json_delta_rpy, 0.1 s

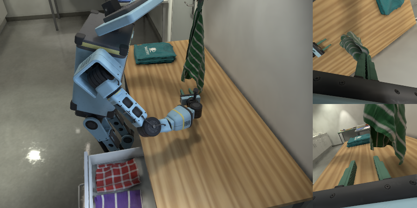R 457 45 938, -21 97 -9, 98 21 0, 42. L 511 233 1381, -3 28 -96, 55 81 22, 2. Base. Camera 317 -1238 1893, -2 77 -64, 100 4 0

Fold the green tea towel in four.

{"left": {"position": {"x": -0.3, "y": 0.4, "z": 0.0}, "rotation": {"roll": -0.2, "pitch": 0.0, "yaw": 1.8}, "grip": 0.00}}
